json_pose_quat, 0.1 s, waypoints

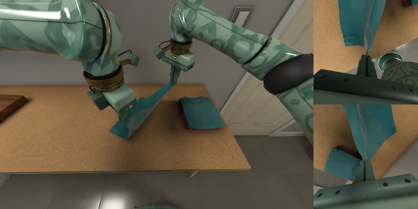R 578 -71 1022, 9 3 -100, 68 72 8, 3. L 389 102 1023, 9 1 -100, -67 -74 -7, 3. Base. Head 0 46. Camera 194 0 1267, 70 0 -72, 0 -100 0
{"right": {"position": [0.578, -0.071, 1.022], "rotation": [0.035, 0.370, 0.928, 0.032], "gripper": 0.003}, "left": {"position": [0.389, 0.102, 1.023], "rotation": [0.022, -0.931, 0.363, -0.038], "gripper": 0.003}, "base": [0.000, 0.000, 0.000], "head": [0.001, 0.799]}

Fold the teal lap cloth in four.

{"right": {"position": [0.544, -0.077, 1.056], "rotation": [0.048, 0.460, 0.886, 0.040]}, "left": {"position": [0.396, 0.133, 1.057], "rotation": [0.035, -0.889, 0.453, -0.053]}, "head": [0.006, 0.790]}
